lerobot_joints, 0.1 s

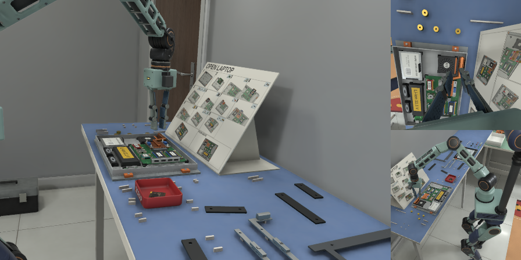R joints 34 52 46 89 -42 58 -68, 583 -40 68, 0 0 -100, 100 4 0, 23. Torso joints 362. Base. Camera -89 -987 329, 65 73 -23, 76 -65 7
{"j1.pos": 33.8, "j2.pos": 51.7, "j3.pos": 45.6, "j4.pos": 88.8, "j5.pos": -41.7, "j6.pos": 57.5, "j7.pos": -68.1, "grip.pos": 17, "t1.pos": 362.3, "forward.pos": 0.0, "left.pos": 0.0, "turn_left.pos": 0.0}

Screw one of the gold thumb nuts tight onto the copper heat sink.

{"j1.pos": 28.5, "j2.pos": 53.9, "j3.pos": 46.8, "j4.pos": 85.5, "j5.pos": -43.1, "j6.pos": 59.5, "j7.pos": -72.8, "grip.pos": 17, "t1.pos": 362.3, "forward.pos": -0.1, "left.pos": -0.1, "turn_left.pos": 0.0}
